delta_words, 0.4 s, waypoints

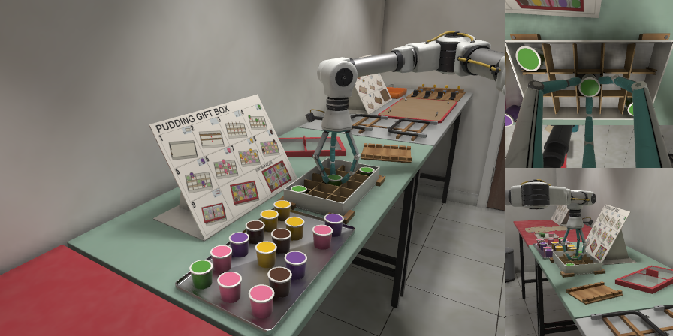R 221 433 1000, 0 100 0, 91 0 42, 41, tips 0 -25 199, 24 14 199, -23 14 200. Base. Camera 482, -1 37 93, 100 4 0

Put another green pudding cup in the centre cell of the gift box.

R up 1 open 4t500498500i502501500m499500500 B500500500
